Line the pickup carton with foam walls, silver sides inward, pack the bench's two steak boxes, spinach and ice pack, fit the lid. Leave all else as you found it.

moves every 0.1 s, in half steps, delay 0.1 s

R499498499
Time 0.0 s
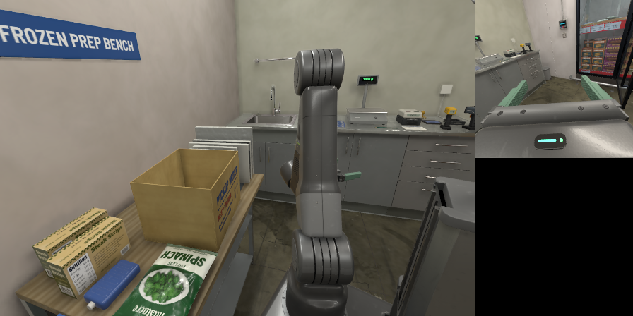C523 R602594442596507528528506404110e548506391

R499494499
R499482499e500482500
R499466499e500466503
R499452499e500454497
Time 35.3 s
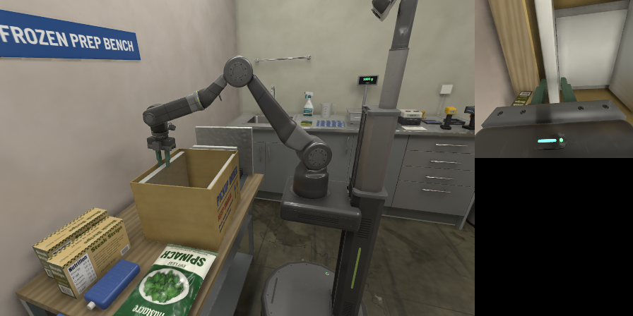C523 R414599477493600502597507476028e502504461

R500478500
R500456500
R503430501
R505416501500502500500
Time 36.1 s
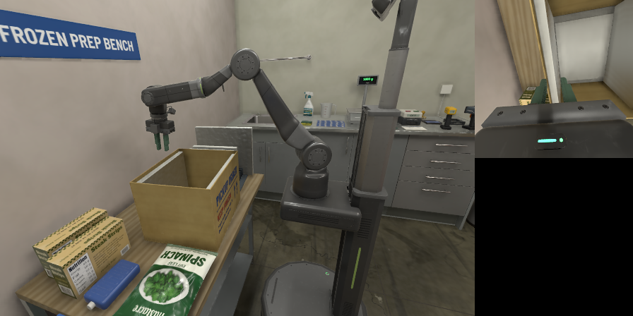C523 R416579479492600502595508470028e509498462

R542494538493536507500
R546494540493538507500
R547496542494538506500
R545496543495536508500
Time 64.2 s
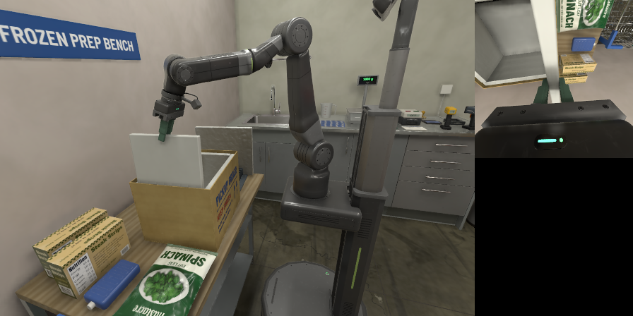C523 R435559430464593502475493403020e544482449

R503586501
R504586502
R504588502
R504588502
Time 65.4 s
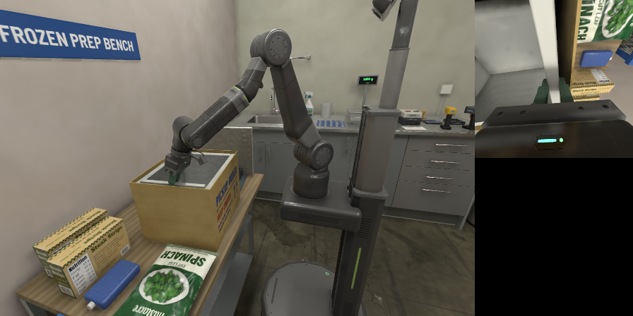C523 R435602430465594502475493403020e527489442

hold
hold
R504498502501500497507
hold
R503496501
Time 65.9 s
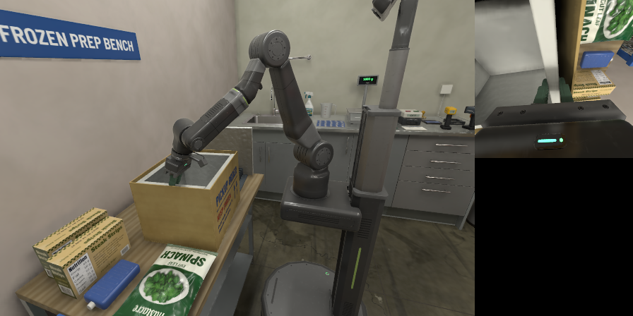C523 R435603430465594502475493403020e526490442

R503494501500500500500
R503488501
R503480501
R502482499
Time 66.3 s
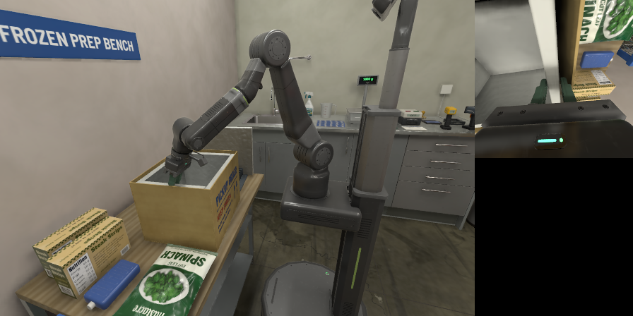C523 R435602430465594502475493403027e527489442

R502490496
R502496496
R502496499
R502488499
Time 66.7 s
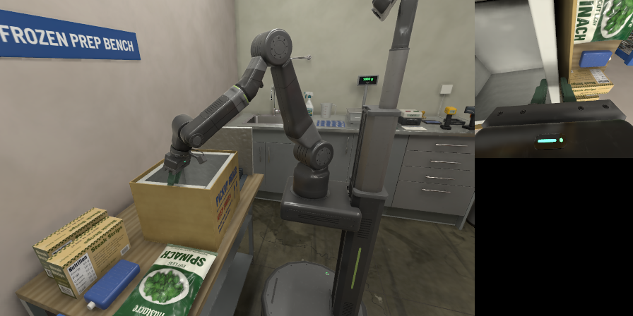C523 R435600429465594502475493403027e528489442

R503478501
R503466501
R501460502
R501468502
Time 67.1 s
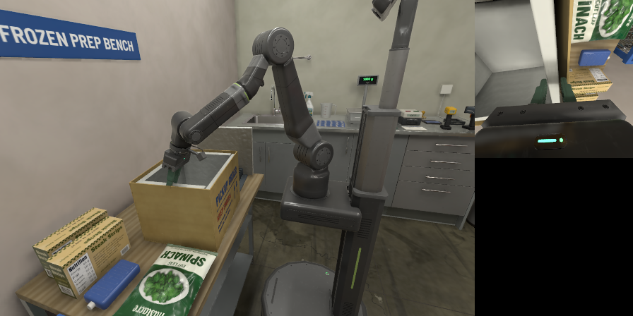C523 R435596429465594502475493403027e530488443

R504480502
R503490501
hold
R501498502
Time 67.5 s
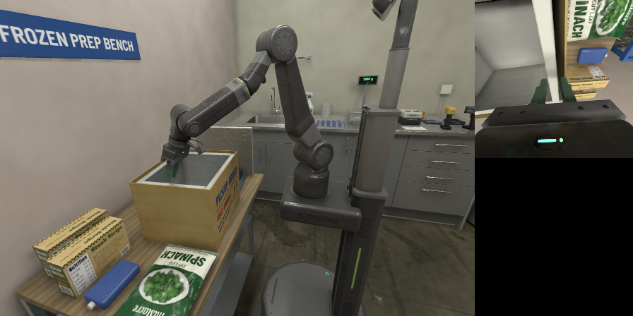C523 R435591429465594502475493403027e532487444

hold
R502498503500500500540
R503500501500500500540
R503500501500500500540
R503498501500500500540
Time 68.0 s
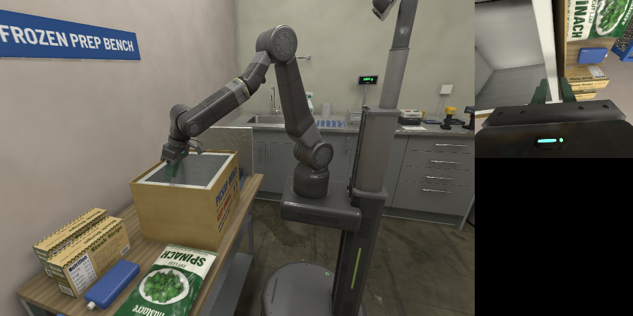C523 R435591429465594502475493403038e532487444

R502498503500500500540
hold
hold
R503498501
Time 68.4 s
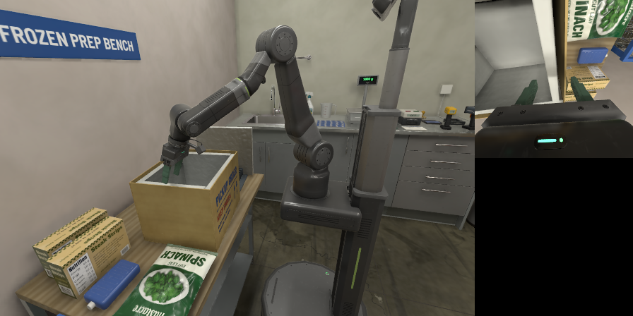C523 R435591429466594502475493403067e532487444

hold
hold
R502498499
R499500491504500500500
R498506485511500498500
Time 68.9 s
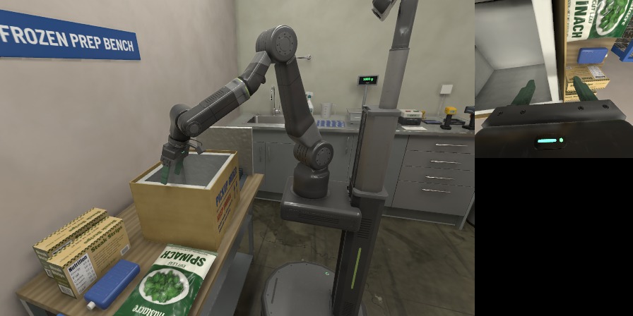C523 R435591429466594502475493403078e532487444

R498524485511500498500
R500542493506500499500
R502544499
R503532501
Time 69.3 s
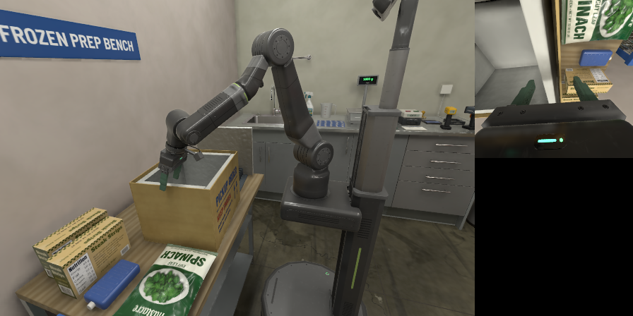C523 R435597426467594509475500403078e527490439

R503516501
hold
hold
hold
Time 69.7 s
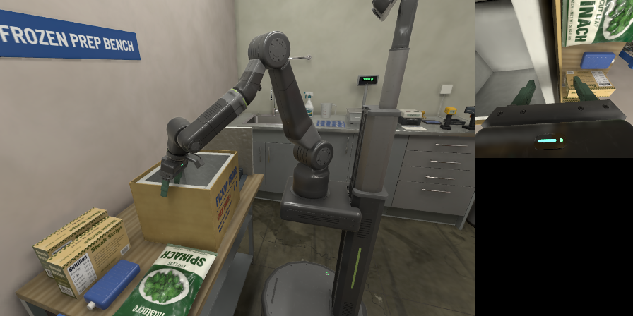C523 R434601426467594508475500403078e526491439

R502498503500500500460
R502498503500500500460
R503498501500500500460
R503498501
R503498501500500500462
hold
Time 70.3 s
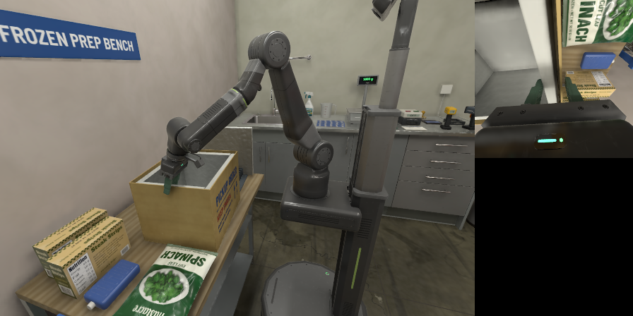C523 R435601426467594509475500403038e526491439

hold
hold
hold
hold
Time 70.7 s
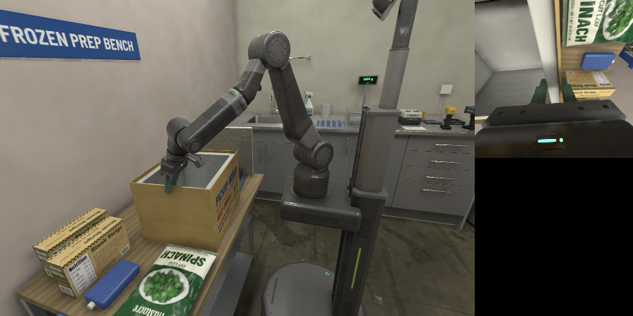C523 R435601426467594509475500403028e526491439

hold
hold
R502498503500500500508
hold
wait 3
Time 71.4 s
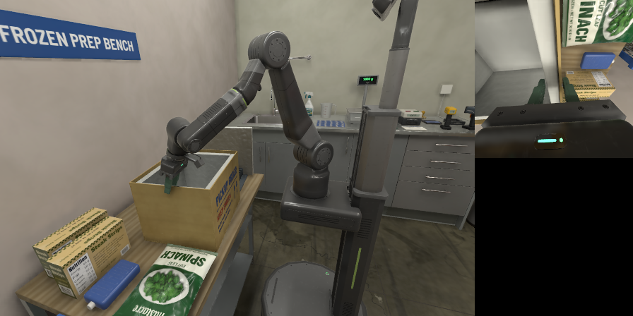C523 R434601426467594509475500403036e526491439

hold
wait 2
R503482501
R503464501
R501446502500498500500
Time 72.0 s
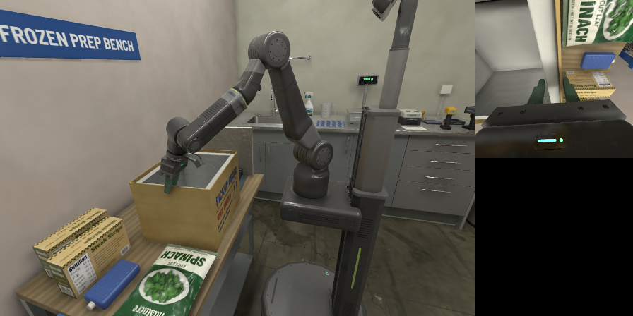C523 R434598426467594509475500403036e527490439

R498436504500494500500
R487428506500484500500
R476426507500472500500
R475432508500470500500
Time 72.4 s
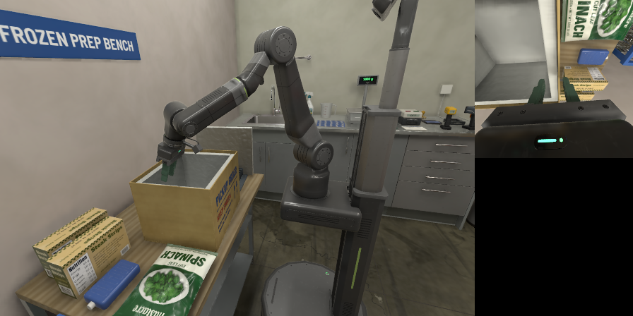C523 R433587426467594507481500402036e531487442

R479442508498474501500
R485458507498480501500
R491472505500488500500
R497486502500494500500
